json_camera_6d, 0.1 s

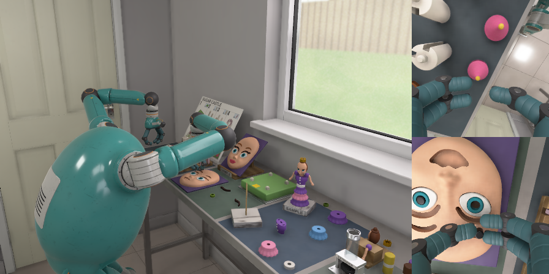R -42 152 1661, -3 97 23, -63 -20 75, 5, tips 0 -13 130, 12 8 130, -12 10 131. L -267 38 1837, 0 96 29, -64 22 -74, 20, tips 0 19 130, 12 -18 131, -12 -18 131. Base. Camera 675, -1 -95 -30
{"right": {"position": [-0.042, 0.152, 1.661], "rotation": [-0.777, 0.122, -0.618, -0.629, -0.196, 0.752], "gripper": 0.005, "thumb": [0.000, -0.013, 0.130], "index": [0.012, 0.008, 0.130], "middle": [-0.012, 0.010, 0.131]}, "left": {"position": [-0.267, 0.038, 1.837], "rotation": [0.770, 0.185, -0.610, -0.638, 0.222, -0.737], "gripper": 0.020, "thumb": [0.000, 0.019, 0.130], "index": [0.012, -0.018, 0.131], "middle": [-0.012, -0.018, 0.131]}, "base": [0.000, 0.000, 0.000]}

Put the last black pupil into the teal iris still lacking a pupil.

{"right": {"position": [-0.043, 0.141, 1.654], "rotation": [-0.777, 0.154, -0.610, -0.629, -0.210, 0.748], "gripper": 0.003, "thumb": [0.000, -0.012, 0.129], "index": [0.012, 0.008, 0.130], "middle": [-0.012, 0.008, 0.131]}, "left": {"position": [-0.267, 0.038, 1.837], "rotation": [0.770, 0.185, -0.610, -0.638, 0.222, -0.737], "gripper": 0.019, "thumb": [0.000, 0.020, 0.130], "index": [0.012, -0.017, 0.131], "middle": [-0.012, -0.017, 0.131]}, "base": [0.000, 0.000, 0.000]}
